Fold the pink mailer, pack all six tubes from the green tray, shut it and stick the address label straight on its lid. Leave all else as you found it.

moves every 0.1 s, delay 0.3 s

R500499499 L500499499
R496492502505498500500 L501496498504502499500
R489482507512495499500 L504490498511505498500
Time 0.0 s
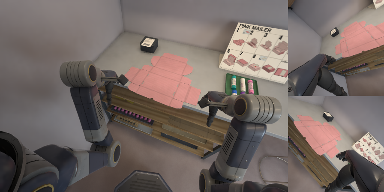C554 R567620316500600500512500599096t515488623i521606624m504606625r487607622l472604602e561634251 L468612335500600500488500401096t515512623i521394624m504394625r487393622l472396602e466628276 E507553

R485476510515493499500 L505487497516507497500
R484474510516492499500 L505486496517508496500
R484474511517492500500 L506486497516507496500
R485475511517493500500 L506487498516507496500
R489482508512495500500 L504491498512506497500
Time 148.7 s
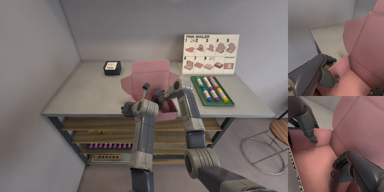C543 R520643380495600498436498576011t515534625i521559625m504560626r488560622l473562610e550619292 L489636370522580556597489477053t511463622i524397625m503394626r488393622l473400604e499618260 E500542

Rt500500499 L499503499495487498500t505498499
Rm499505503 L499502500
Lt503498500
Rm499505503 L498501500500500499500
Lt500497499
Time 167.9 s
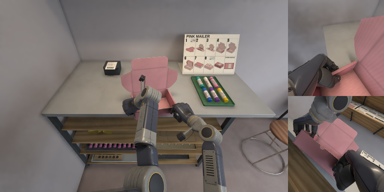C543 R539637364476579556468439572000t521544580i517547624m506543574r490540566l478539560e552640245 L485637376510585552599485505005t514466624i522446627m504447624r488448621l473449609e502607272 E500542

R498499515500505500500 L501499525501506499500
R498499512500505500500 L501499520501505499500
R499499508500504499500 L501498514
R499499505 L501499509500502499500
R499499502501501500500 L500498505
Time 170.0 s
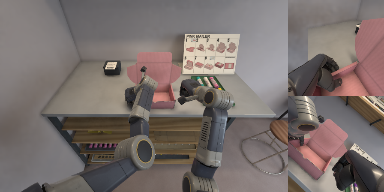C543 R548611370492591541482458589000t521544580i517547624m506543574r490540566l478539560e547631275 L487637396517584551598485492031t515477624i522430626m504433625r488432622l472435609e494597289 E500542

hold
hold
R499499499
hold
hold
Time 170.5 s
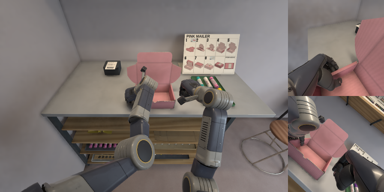C543 R548611370492591541482458589000t521544580i517547624m506543574r490540566l478539560e547631274 L487637396517584551598485492029t515475624i521431625m504432625r488431622l473429609e494597289 E500542

R499498495 L499487499e504491502
R498498491 L499475499
R498498489 L500471498
R499497489 L499473497500501500500
R498497489499500500500 L498478495500506502500
R498498489 L496485492500512505500
R498498490 L496491489501515507500
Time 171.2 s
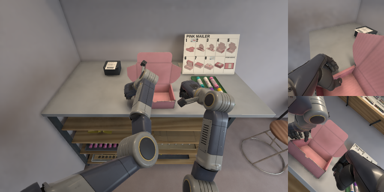C543 R547610367492591542482458589000t521544580i517547624m506543574r490540566l478539560e547632273 L487627396518584551598485491029t515475624i521431625m504432625r488431622l473429609e497593289 E500542

R498498489 L496494488502516508500
R498498489 L495495488501516508500
R498497490499501500500 L495494489501516507500
R498498490 L495494489501516507500
R498498489 L495495488501516508500e502511487
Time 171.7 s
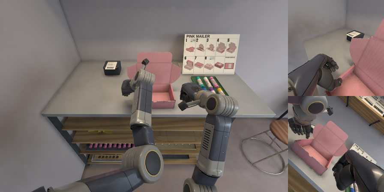C543 R547610362492591541482459589000t521544580i517547624m506543574r490540566l478539560e547633271 L485621391520586547594496467029t515475624i521431625m504432625r488431622l473429609e500598282 E500542

R498498489 L496495488502516508500e501510488
R498497490 L496494488502516507500
R498497490 L496494489501516507500
R498498489 L495494489501516508500
R498498490499500500500 L495494489501516508500
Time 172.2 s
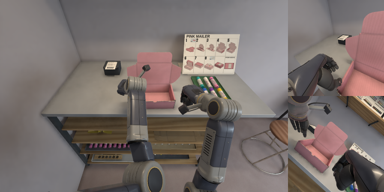C543 R546609356492591540483459590000t521544580i517547624m506543574r490540566l478539560e547634268 L483618385521588543579510440029t515475624i521431625m504432625r488431622l473429609e501605275 E500542

R499497490 L496494488501516507500
R499497489 L497495488501516507500
R498498489 L496495488501516508500
R498498489 L495494489501517507500
R499498490 L496495489501517507500
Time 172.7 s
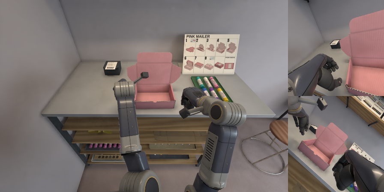C543 R546608351492592539483460590000t521544580i517547624m506543574r490540566l478539560e547635266 L481615379521590538555521419029t515475624i521431625m504432625r488431622l473429609e499611270 E500542

R498498490499500500500 L496495489501516507500e494505501
R498498489 L495495487501516507500e494504502
R499498489 L490494483501515508500
R499498489 L483493478501513508500
R498498490 L474493472501508507500
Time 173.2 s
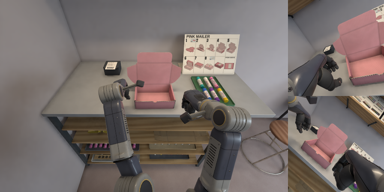C543 R545607346492592539483461590000t521544580i517547624m506543574r490540566l478539560e547635264 L479613373519592533524528407029t515475624i521431625m504432625r488431622l473429609e494616270 E500542

R498497490 L466494467501502506500
R498497489499500499500 L462494465501498504500
R498498489 L461495465501496503500e491509496
R498498490 L461495466501496503500e492507497
R499498490 L461495466500496503500
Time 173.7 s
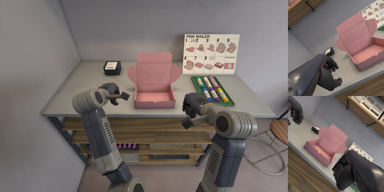C543 R545606340493592538483461590000t521544580i517547624m506543574r490540566l478539560e548636262 L466609358511594533506533406029t515475624i521431625m504432625r488431622l473429609e488621269 E500542

R499498490 L461495465500495503500
R498498489499501500500 L461496465501495503500
R498497489 L461495466501495504500
R499497490 L461495466500495504500e489500512
R499498490 L462495466500495503500e488498517
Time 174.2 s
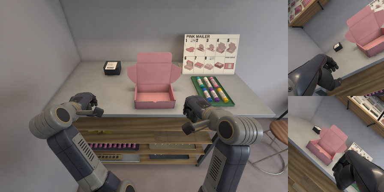C543 R544605335493592538483462591000t521544580i517547624m506543574r490540566l478539560e548637261 L445606340503593536511535407029t515475624i521431625m504432625r488431622l473429609e482626267 E500542

R499499490 L466495469501496503500e485497518
R499499493 L479497480
hold
hold
hold
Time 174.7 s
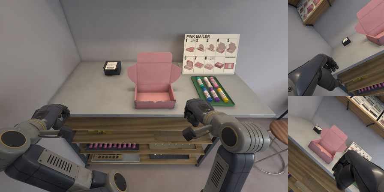C543 R544604330494593537483462591000t521544580i517547624m506543574r490540566l478539560e548637260 L425604322494592537516538409029t515475624i521431625m504432625r488431622l473429609e475627273 E500542

L500500499
hold
R501499499
hold
R501499499
hold
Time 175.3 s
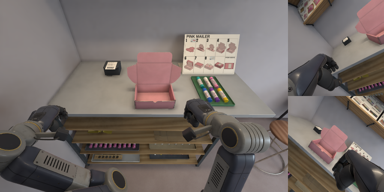C543 R544604330494593537483463591000t521544580i517547624m506543574r490540566l478539560e548637259 L424604322494593537516538409029t515475624i521431625m504432625r488431622l473429609e474626274 E500542

hold
Ri500501500
Rt500500508i499509503m500500504r500500501
Rt498492529i499528505m499501520r500498513l501498505
Rt496468543i500542503m498522542r498510539l501499525
Rt495449534i503546498m498555545r497546554l497525546
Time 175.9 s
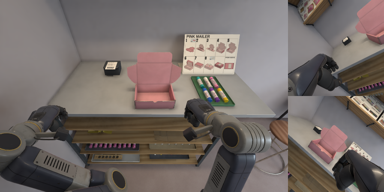C543 R544604330494593537483463591000t521544581i517548624m506543574r490540566l478539560e548637260 L424604322494593537516538409029t515475624i521431625m504432625r488431622l473429609e474627274 E500542

Rt496454515i504531496m499554529r497564541l493559539
Rt498471500i504518496m500537509r499556516l493561518
Rm500519500r501528500l497541496
Rt500495499r501511498l500515494
Rr500504499l501507496
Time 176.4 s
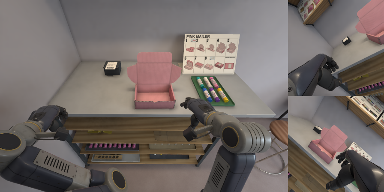C543 R544604330494593537483463591087t516495625i519602625m504594626r487588624l473576610e548637260 L424604322494593537516538409029t515475624i521431625m504432625r488431622l473429609e474627274 E500542

hold
hold
hold
hold
hold
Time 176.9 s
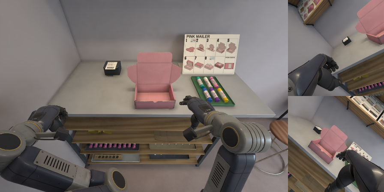C543 R544604330494593537483463591096t515488623i521606624m504607625r487607621l473601604e548637260 L424604322494593537516538409029t515475624i521431625m504432625r488431622l473429609e474626274 E500542

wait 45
B501495502
B503487505
B506478509
B508470513
B510461517
B512454520
B514448522
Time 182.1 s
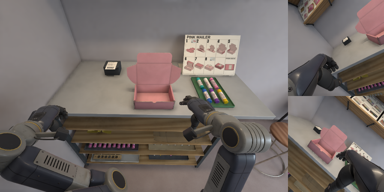C543 R544604330494593537483463591096t515488623i521606624m504607625r487607621l473601604e549637260 L425604322494593537516538409029t515475624i521431625m504432625r488431622l473429609e475627275 E500542

B516444524
B517440526
B517437528
B518435528
B518435528
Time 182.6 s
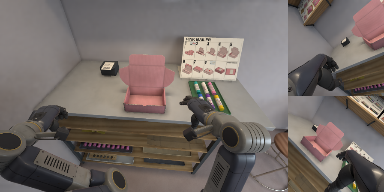C543 R544604330494593537483463591096t515488623i521606624m504607625r487607621l473601604e548637260 L424604322494593537516538409029t515475624i521431625m504432625r488431622l473429609e474627275 E500542

B518436528
B517438527
B516442525
B514447523
B513453520
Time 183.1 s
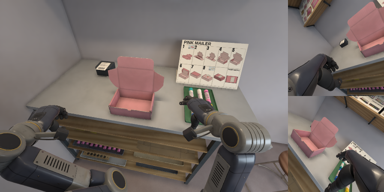C543 R544604330493593537483463591096t515488623i521606624m504607625r487607621l473601604e548637260 L424604322493593537516538409029t515475624i521431625m504432625r488431622l473429609e473627274 E500542

B511459517
B509467514
B506475511
B504484507
B502493504
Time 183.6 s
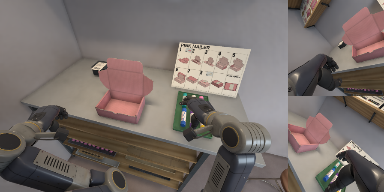C543 R544604330493593537483463591096t515488623i521606624m504607625r487607621l473601604e547637260 L424604322493593537516538409029t515475624i521431625m504432625r488431622l473429609e473627274 E500542

hold
hold
hold
hold
hold
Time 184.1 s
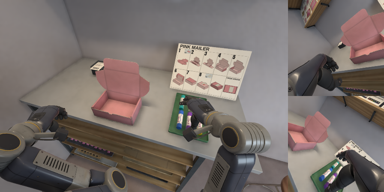C543 R544604330493593537483463591096t515488623i521606624m504607625r487607621l473601604e547637260 L424604322493593537516538409029t515475624i521431625m504432625r488431622l473429609e473626274 E500542

hold
E496505
E486519
E477532
E477532
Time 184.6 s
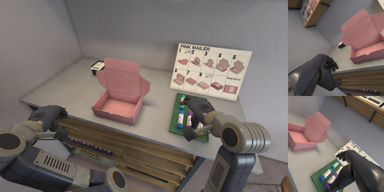C543 R544604330494593537483463591096t515488623i521606624m504607625r487607621l473601604e548637260 L424604322493593537516538409029t515475624i521431625m504432625r488431622l473429609e474626274 E500542

hold
hold
hold
hold
hold
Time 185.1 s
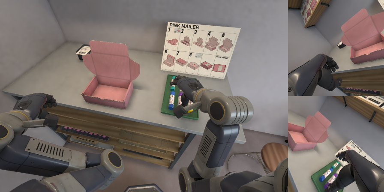C550 R534601334490593536475463589096t515488623i521606624m504607625r487607621l473601604e545634265 L416601315490593536524538411029t515475624i521431625m504432625r488431622l473429609e470624273 E495549

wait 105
R500500501500498499500t500503501i500497501m500499500r500498500l499501500
R501505514501491496500t500514501i500488501m500491500r500490500l500491504
R503511527501484492500t500516501i500485501m500488500r500487500l500490505
R504512529501481491500i500488500m500489500r500488500l500492504
R503511525501480490500t499511500i500489500m500488500r500488500l500492502
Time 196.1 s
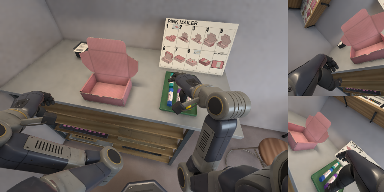C551 R534601336490593536471463588096t515489623i521604625m504606625r487605621l472601604e545634266 L415601315490593536525538411029t515475624i521431625m504432625r488431622l473429609e469623273 E494550

R502510520501480490500t499513500i500488500m500488500r500487500l500488501
R502509517501480490500t500513500i500488500m500488500r500488500l500487500
R502510514501480490500i500494500m500488500r500489500l500496500
R502511512501480490500t500502500i500495500m500495500r500495500l500497500
R502511512501480490500t500502500m500495500r500496500
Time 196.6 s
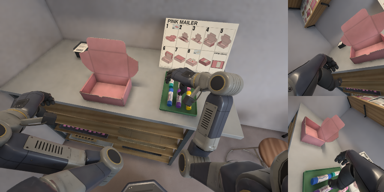C551 R535608350494594534435471570057t515512625i521582625m504586625r487584621l473583609e546631275 L415601315490593536525538411029t515475624i521431625m504432625r488431622l473429609e469623272 E494550

R502512511501480490500t500502500i500497500m500499500
R502514511500480490500t501512498i500493499m500496499
R503517511500481491500t500503500i500497500m500498500
R502522508501486493500t500498500i500501500
R502525504501492496500
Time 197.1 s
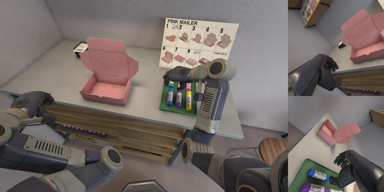C551 R536615357500594534409486539043t515519624i521575625m504577626r487576621l472578609e550626284 L415601315490593536525538411029t515475624i521431625m504432625r488431622l473429609e469623272 E494550

R501517501500497498500
R500505499
hold
hold
hold
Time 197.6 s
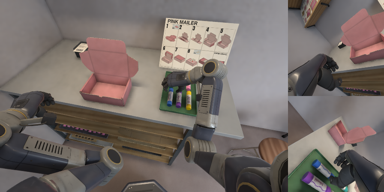C551 R537625361502594534402495521041t515519624i521575625m504575625r487576621l472578609e552626285 L415601315490593536525538411029t515475624i521431625m504432625r488431622l473429609e469623272 E494550

hold
R500510499
R500521499
R500522499
R500518499
R500517499
R500516499
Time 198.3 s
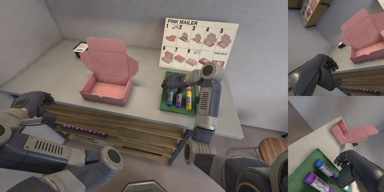C551 R537630361502594534402494521042t515519624i521575625m504575626r487576621l472578609e552627282 L415601315490593536525538411029t515475624i521431625m504432625r488431622l473429609e469623272 E494550

R500509498
R500502499
hold
hold
hold
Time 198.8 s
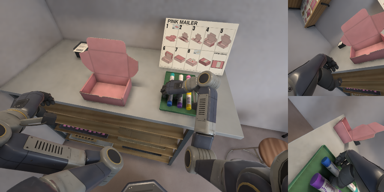C551 R537638361502594534402494521042t515519624i521575625m504575625r487576621l472578609e552630278 L415601315490593536525538411029t515475624i521431625m504432625r488431622l473429609e469623272 E494550

hold
hold
Rt500504500i500495500m500495500r500495500l500495500
hold
Rt500504500i500495500m500494500r500495500l500495500
